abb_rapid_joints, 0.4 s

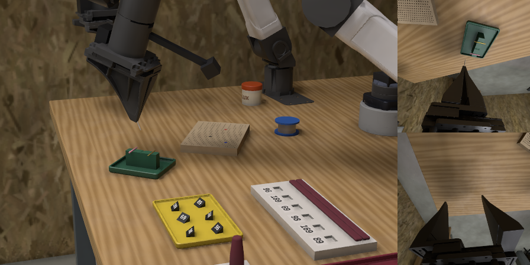R joints 0 25 75 80 89 -1, 397 -295 115, -1 2 -100, -2 100 2, 75. L joints 37 53 36 71 87 -8, 473 -9 79, 23 -24 -94, 70 71 0, 0. Camera 754 938 373, -36 -88 -31, -93 38 0
T_ROB_R: MoveAbsJ [0.3,24.9,75.5,80.1,88.6,-0.6], vmax, fine, tool0;
T_ROB_R: g_MoveTo 75.0;
T_ROB_L: MoveAbsJ [36.5,53.4,36.2,71.2,87.0,-7.6], vmax, fine, tool0;
T_ROB_L: g_MoveTo 0.3;

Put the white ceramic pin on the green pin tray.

T_ROB_L: MoveAbsJ [36.5,54.2,37.5,70.2,87.5,-7.8], vmax, fine, tool0;
T_ROB_L: g_MoveTo 0.0;
